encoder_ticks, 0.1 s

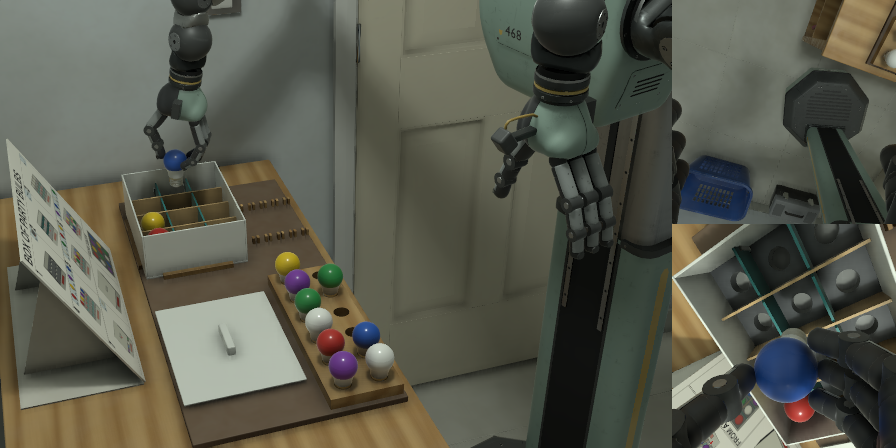R joints 92 78 -110 91 -65 -9 -39, 489 -563 187, 15 -12 -98, -77 61 -19, 39, tips 0 -28 145, 23 24 146, 0 29 147, -23 23 145. L joints 151 55 -130 130 -81 32 -115, 396 295 447, 0 0 -100, 0 -100 0, 126, tips 0 76 145, 23 -74 147, 0 -74 147, -23 -74 147. Torso joints 872. Base. Camera 1145 987 1014, -47 -72 -51, -84 55 0
3094,2932,799,3085,1310,1949,1609,39,0,-28,145,23,24,146,0,29,147,-23,23,145,3763,2678,571,3524,1125,2415,742,126,0,76,145,23,-74,147,0,-74,147,-23,-74,147,872,0,0,2048

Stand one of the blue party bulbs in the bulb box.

3075,2892,809,2950,1321,1985,1607,25,0,-22,143,23,24,146,0,21,146,-23,24,145,3763,2677,571,3524,1125,2415,742,126,0,76,145,23,-74,147,0,-74,147,-23,-74,147,872,0,0,2048
